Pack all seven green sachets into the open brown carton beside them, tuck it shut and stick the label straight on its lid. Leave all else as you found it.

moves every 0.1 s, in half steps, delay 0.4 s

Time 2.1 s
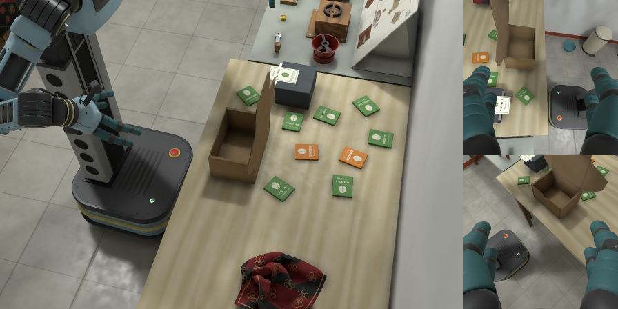C554 R430743458558567546555509417111t519434631i519566631m481566631r481434631e347749472 L508740564468563429405483527112t519566631i519434631m481434631r481566631e477738651

B506497496
B515493490
B526488483
B536484476
B544479470
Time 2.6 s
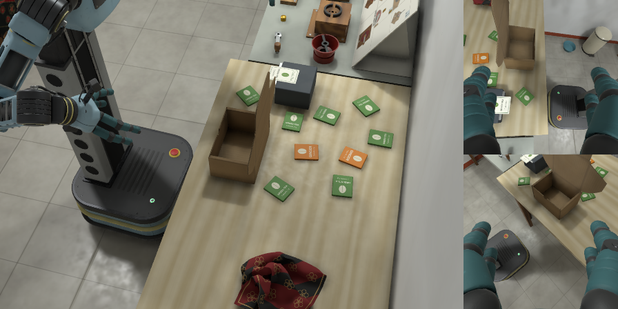C554 R430742458558567546555509417111t519434631i519566631m481566631r481434631e347747472 L508739564468563429405483527112t519566631i519434631m481434631r481566631e477737652

B550476466
B554474464
B555474464
B553475464
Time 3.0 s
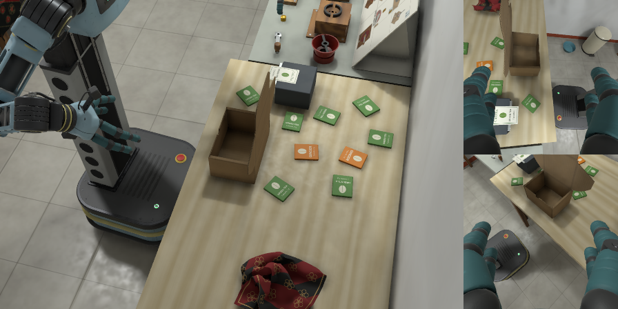C554 R432742449560567543551508414111t519434631i519566631m481566631r481434631e351747466 L515739551465563431407483532112t519566631i519434631m481434631r481566631e489737639

B550476466
B545478469
B538482475
B529487481
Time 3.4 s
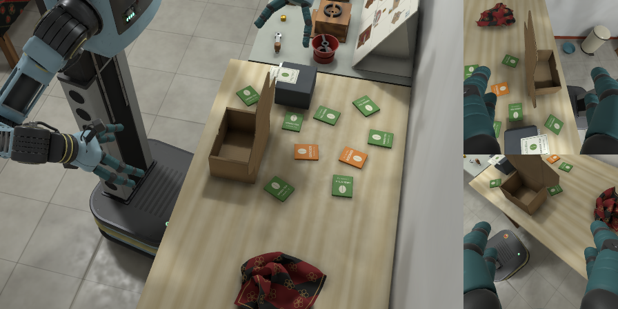C554 R437742427564568536542509410111t519434631i519566631m481566631r481434631e357747453 L531739519458563435411483541112t519566631i519434631m481434631r481566631e513737611

B519492488
B508497494
hold
hold
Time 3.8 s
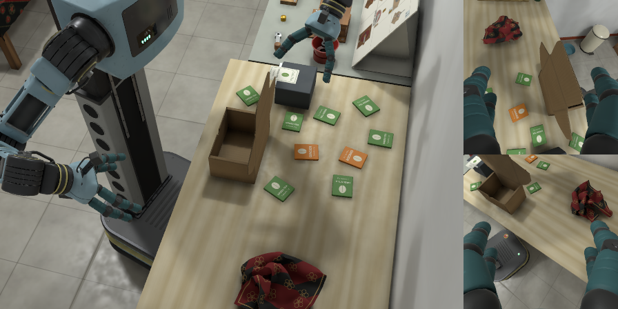C554 R439743407567567530533509406111t519434631i519566631m481566631r481434631e362748441 L541739490452563439415483549112t519566631i519434631m481434631r481566631e531737584

hold
hold
hold
hold
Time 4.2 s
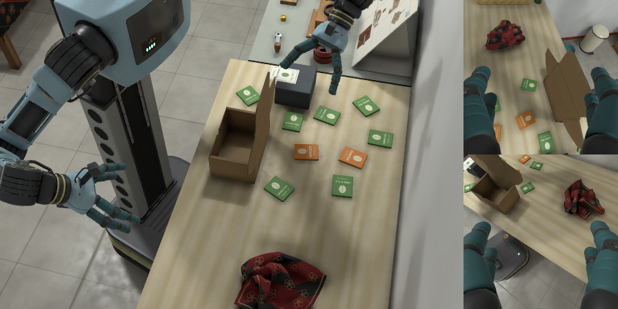C554 R439742403568567529531509405111t519434631i519566631m481566631r481434631e363748439 L543739484451563440416483551112t519566631i519434631m481434631r481566631e536737578

hold
hold
R506506500511506499500t500512500i500488500m500488500r500512500 L502492507501494514500t500488500i500512500m500512500r500488500
R515516492524514497500 L505488510502488528500
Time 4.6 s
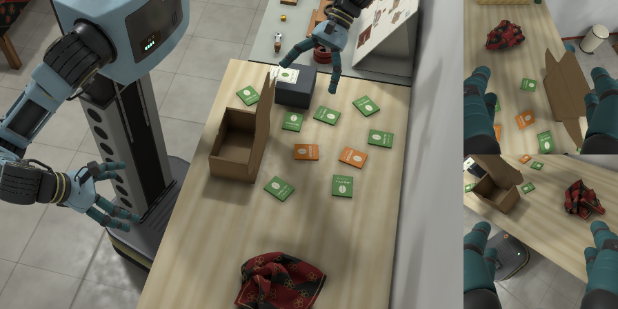C554 R439743403568567529531509405111t519434631i519566631m481566631r481434631e363747438 L543739484451563440416483551112t519566631i519434631m481434631r481566631e536737577

R525528487541522496500t500511500i500489500m500489500r500511500 L508492509503480545500t500489500i500511500m500511500r500489500
R532534485553530494500t500510499i500490499m500490499r500510499 L506498508504474556500t500489499i500510499m500510499r500490499
R537540485561534494500t500511500i500490500m500490500r500510500 L508506507503468564500t500489500i500511500m500511500r500489500
R543542484565534496500t500510500i500489500m500489500r500511500 L509512505506466566500t500490500i500511500m500511500r500489500
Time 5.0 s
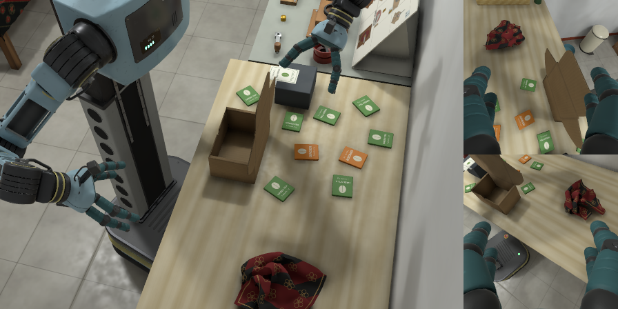C554 R439743403568567529530510405111t519436631i519564631m481564631r481436631e363747438 L543739484450563440416482551112t519564631i519435631m481435631r481565631e536737577

R547542488566534497500t500503500i500496500m500496500r500504500 L511516502506464566500t500497500i500506500m500506500r500494500
R552542489568534498500t500503500i500494500m500494500r500506500 L515518498506464566500t500497500i500503500m500503500r500497500
R555540492569532500500t500501500i500499500m500499500r500501500 L521520497506464566500t500497500i500504500m500504500r500496500
R558540495571532501500t500504500i500495500m500495500r500505500 L525522495507462565500t500496500i500505500m500505500r500495500
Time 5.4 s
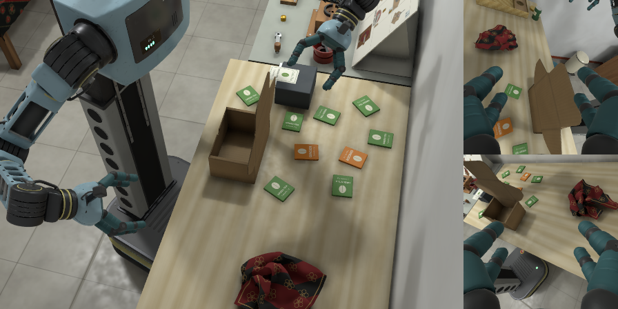C554 R444748401575556536517535408082t519452631i519550631m481550631r481450631e364749439 L544738485442548434419456539082t519548631i519450631m481450631r481550631e534739579

R561538497572530502500t500500499i500501500m500501500r500499500 L528524495507462565500t500498500i500503500m500503500r500497500
R564534500571528504500t500503500i500495500m500495500r500505500 L534524495507460565500t500501500i500500499m500500499r500500499
R567530503571526504500t500499500i500500499m500500499r500500499 L536526495507458565500t500501500i500499500m500499500r500501500
R568528504573524505500 L541528496506458563500
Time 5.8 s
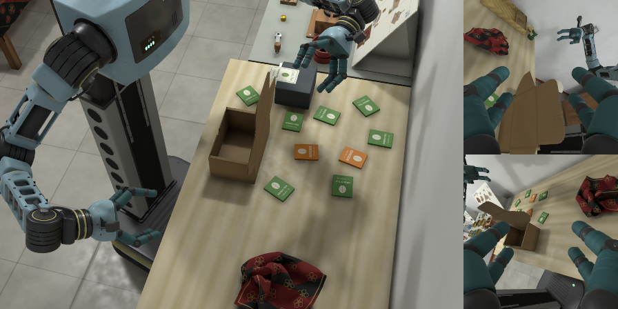C554 R453754398582540540503568427070t519457631i519543631m481543631r481457631e367752439 L546740484442529423435427521070t519543631i519456631m481456631r481544631e530744583

R571524504573524505500t500499500i500501500m500501500r500499500 L545530497507458562500
R571522506573522508500m500501500 L548532497506456561500
R573520508573522508500 L551532499506456561500
R574518509573520511500 L552534501506454561500
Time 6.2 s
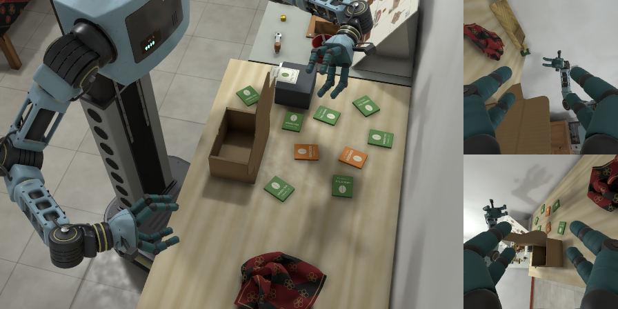C554 R463760398588525540492592460065t519459631i519541631m481541631r481459631e371755438 L552744483453513413464407506067t519542631i519459631m481459631r481541631e526749586

R574514509573520511500 L556536503504452559500
R574512509575518512500 L557538505504452559500
R573510508575518512500 L559538506503452558500
R571510506575516512500 L557540507503450558500
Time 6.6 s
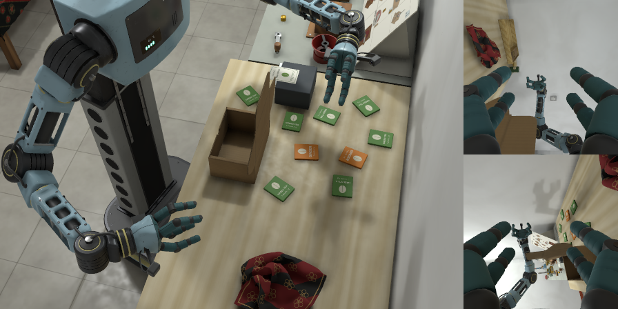C554 R475764398592512537486599503067t519458631i519542631m481542631r481458631e376759437 L560749482473503404498400497067t519542631i519458631m481458631r481542631e521752589

R570510505573516513500 L557542510503450558500
R567510503573518513500 L556542512502448555500
R565510501575518515500 L555540513502448555500
R564510500575518515500 L550538512501446554500
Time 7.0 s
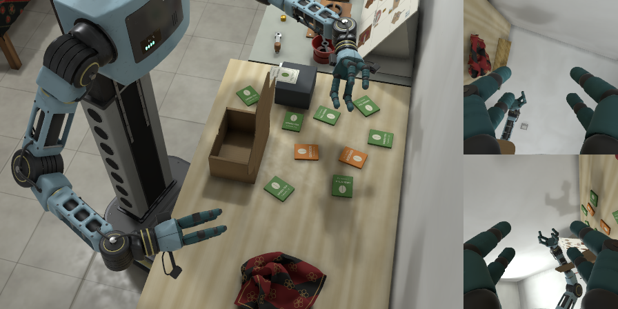C554 R488766399595503530483588545067t519458631i519542631m481542631r481458631e381761436 L571755482499501400533406499067t519542631i519458631m481458631r481542631e518754592

R562512496573518516500 L548536512499446552500
R559514493572518518500 L543534514499446552500
R556516491572520518500 L541534517501446551500
R553516488572522518500 L540534521501446551500
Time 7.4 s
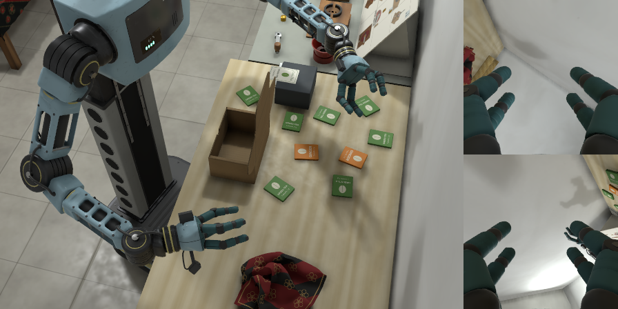C554 R498768399597500523482564575067t519458631i519542631m481542631r481458631e386763435 L580761483523505403558419509067t519542631i519458631m481458631r481542631e518752595

R551518484571522516500 L535536517502444552500
R550520482571524516500 L528534511504444554500
R548522481571526516500 L517536502505446555500
R547524480571526516500 L509538492507450556500
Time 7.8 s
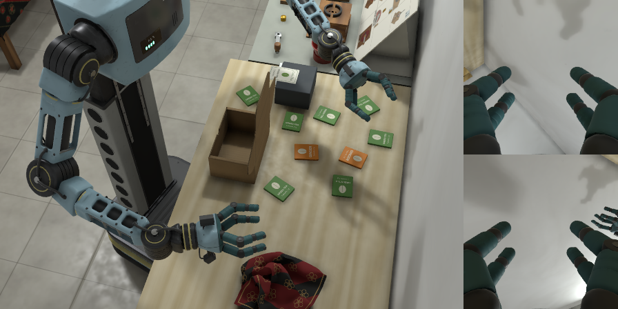C554 R510771398599501512488521597067t519458631i519542631m481542631r481458631e391762432 L589768484550517415575443533067t519542631i519458631m481458631r481542631e526740597

R544524477571528516500 L503546487510452559500
R541524477566528515500 L499550486511458557500
R527518481548520512500 L496540489510470543500
hold
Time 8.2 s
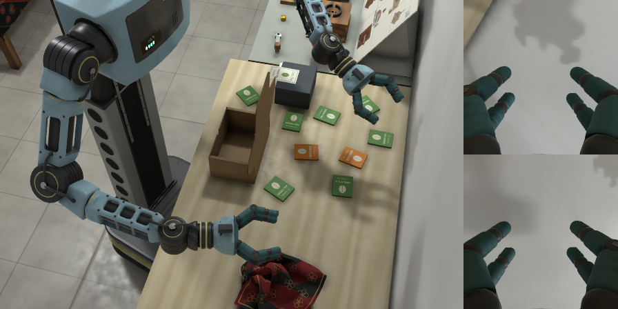C554 R519775395600508501501480598067t519458631i519542631m481542631r481458631e395759426 L595774487566535434575466557067t519542631i519458631m481458631r481542631e533732592

hold
hold
hold
hold
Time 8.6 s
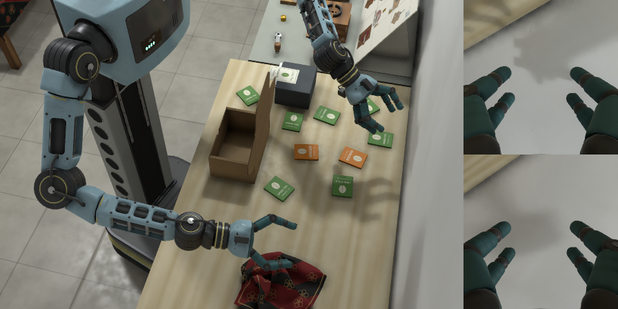C554 R526779391598517491517446583067t519458631i519542631m481542631r481458631e400753417 L596783485566558453566485573067t519542631i519458631m481458631r481542631e537731582

hold
R512506495522510506500 L500530506504486520500
R526514488545522510500 L504560511511474539500
R537520479560532513500 L512588526515462553500
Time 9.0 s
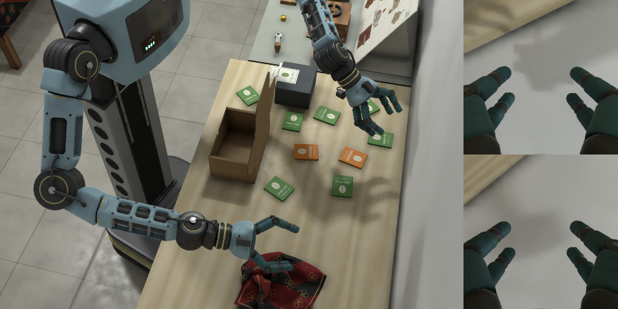C554 R527779391598519490519443580067t519458631i519542631m481542631r481458631e401751415 L596784485565562455565487575067t519542631i519458631m481458631r481542631e537731581

R539526476565536514500 L519600543515456556500
R535526475563538516500 L524596561513452552500
R534522479563538516500 L528586572510452543500
R534518485562540514500 L526564571508458531500
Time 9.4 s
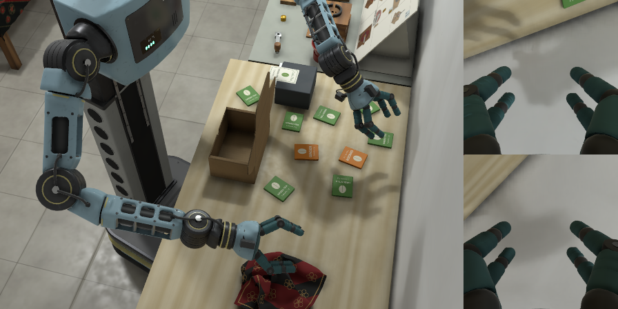C554 R530781390596523487526433570067t519458631i519542631m481542631r481458631e403748412 L597790486560571463559492580067t519542631i519458631m481458631r481542631e538732578

R535516488562542514500 L522544559506468521500
R536514492560544513500 L515524540504480511500
R535510496560546513500
R536508502559546512500
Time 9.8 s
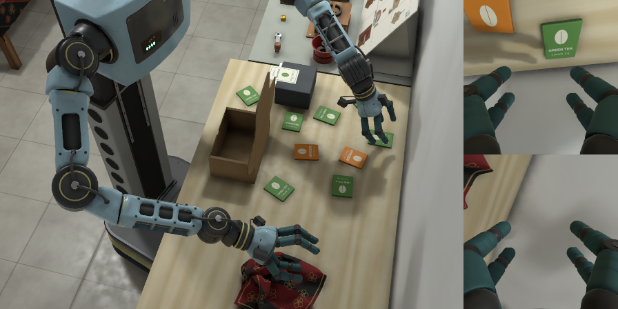C554 R536786385590537478542416534067t519458631i519542631m481542631r481458631e414738406 L601806496544588482538500593067t519542631i519458631m481458631r481542631e537735569

R533504508559548512500
R531502513557550510500
R530502521556552509500
R526502528555554510500
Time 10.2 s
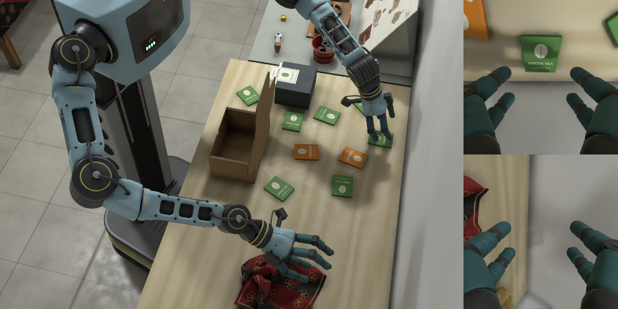C554 R542788383581551472551414491067t519458631i519542631m481542631r481458631e425731405 L603811502540591489527500596067t519542631i519458631m481458631r481542631e537736566

R522502535552556511500
R519504546552556511500
R514506554549558511500
R509508563548558512500
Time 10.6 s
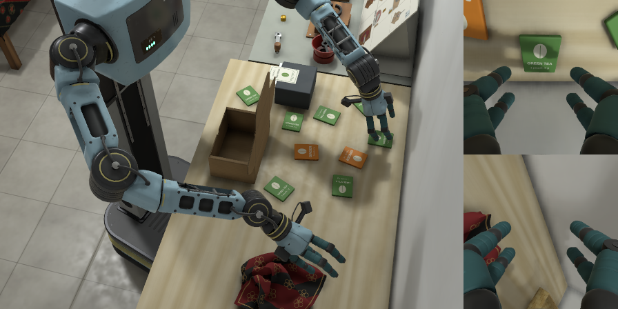C554 R548790385569565469547427450067t519458631i519542631m481542631r481458631e436728407 L603811502540591489527500596067t519542631i519458631m481458631r481542631e537736566

R502512571546560514500
R496518581545560515500
R491524590544560517500
R481530600544558520500e547506544
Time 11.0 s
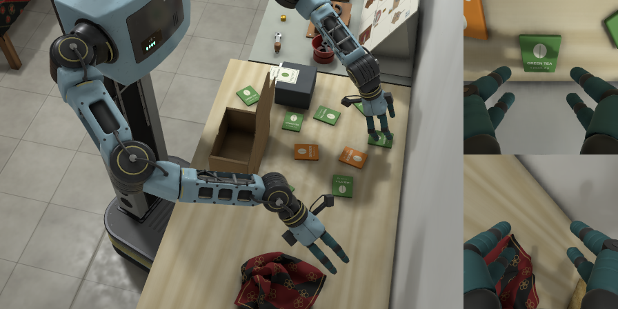C554 R551791392555578470529449419067t519458631i519542631m481542631r481458631e445729412 L604811502540591489527500596067t519542631i519458631m481458631r481542631e537736566

R475532611541558523500
R466536619540556527500
R457538622537554530500
R450540624535552530500
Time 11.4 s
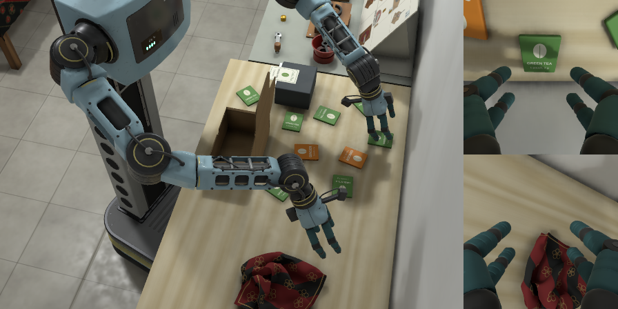C554 R550795406539589476501474403067t519458631i519542631m481542631r481458631e452731419 L604811502540591489527500596067t519542631i519458631m481458631r481542631e537736566

R443540623532548533500
R438538623529544533500
R435536621528540535500
R431532615525536535500
